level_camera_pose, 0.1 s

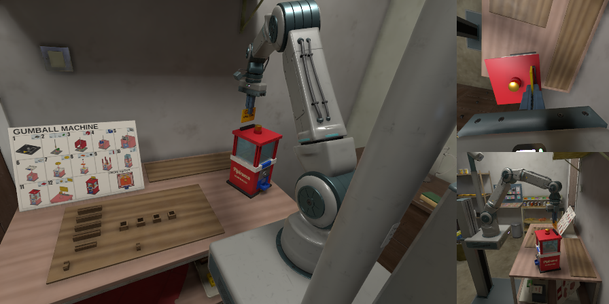R 112 260 919, 0 100 0, -69 0 72, 2. Base. Camera 615, 4 45 89, 100 -9 0
R528565480500600500431500572002 B500500500

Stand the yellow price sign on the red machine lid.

R530568482500600500431500572000
